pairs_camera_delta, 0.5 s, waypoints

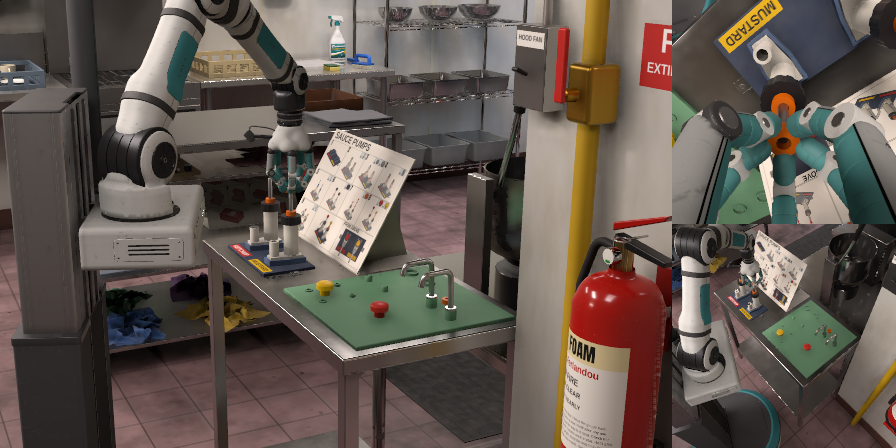R -108 -89 2287, 0 96 28, 90 -12 42, 18, tips 0 -17 146, 16 -5 146, 10 14 144, -10 15 145, -17 -6 145. Base. Camera 756, 0 -96 -28

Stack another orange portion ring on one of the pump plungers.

position x=-1 y=+11 z=+3 grip=-15 thumb thumb_x=+0 thumb_y=+9 thumb_z=-5 index index_x=-14 index_y=+4 index_z=-7 middle middle_x=-7 middle_y=-9 middle_z=-6 ring ring_x=+6 ring_y=-12 ring_z=-7 little little_x=+11 little_y=+5 little_z=-6 | base forward=+0 left=+0 turn_left=+0.0
